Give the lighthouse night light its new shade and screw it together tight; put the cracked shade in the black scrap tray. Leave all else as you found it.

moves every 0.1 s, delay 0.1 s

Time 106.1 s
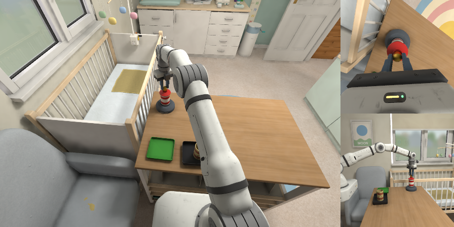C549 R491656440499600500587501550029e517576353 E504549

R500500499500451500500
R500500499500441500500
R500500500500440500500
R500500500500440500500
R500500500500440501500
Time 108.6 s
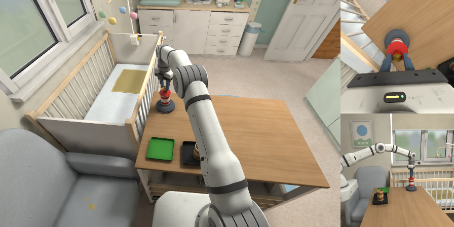C549 R491656440500600499588500453033e517577353 E504549

R500499499501466500500
R500499499500494500500
R501500500500526500500
R501500499500549500500
R501500500500559500500
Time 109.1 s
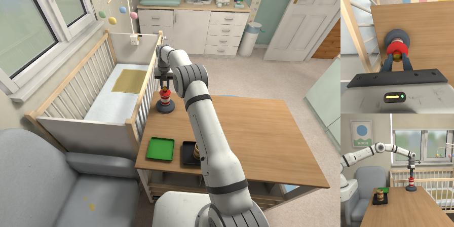C549 R491656440500600500599500487026e517576353 E504549

R500500500499561500500
R500500500499561500500
R500500500500561499500
R500500500500560499500
R500500500499560499500
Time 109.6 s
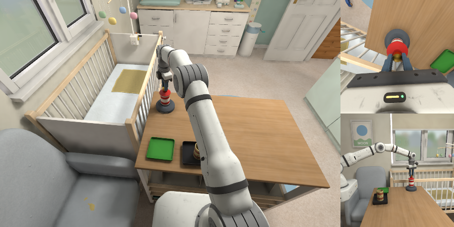C549 R491656440499600500534500406026e517576353 E504549

R500500501499561500500
R499500501500561500500
R500500501500560500500
R500500501500560500500
R500500501500561500500
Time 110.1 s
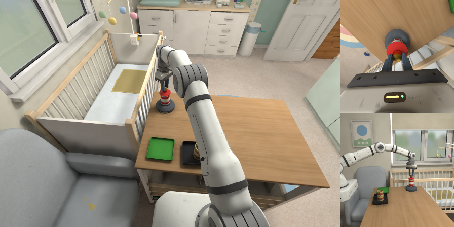C549 R491656440500600499423499436026e517576353 E504549

R500500501500561499500
R500500501500560499500
R501500501500560500500
R501500501500561500500
R501500502500561499500
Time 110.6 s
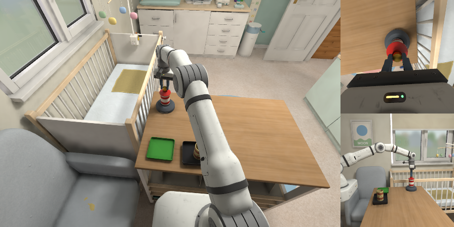C549 R491656439499600499409499540026e517576353 E504549

R501500501500560499500
R502500501500560499500
R502500501500561499500
R502500501499561499500
R502500500499560499500
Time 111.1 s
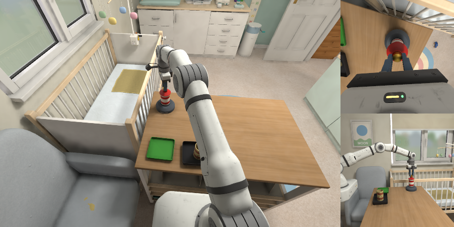C549 R490656440499600500496500600026e517576353 E504549

R501501500500560499500
R501501500500561499500
R502500500499557500500
R502500500500536500500
hold
